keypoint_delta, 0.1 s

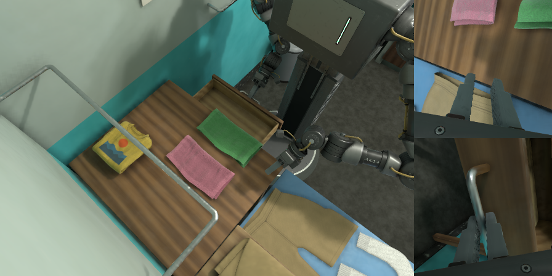R 200 1191 853, -51 55 -66, -37 -83 -41, 10. L 222 1013 384, -61 74 -29, 52 64 56, 22. Base. Camera 1882, -2 89 46, 100 2 0

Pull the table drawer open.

R510498508498494495505510503 L501500501500499499500499499 B500500500
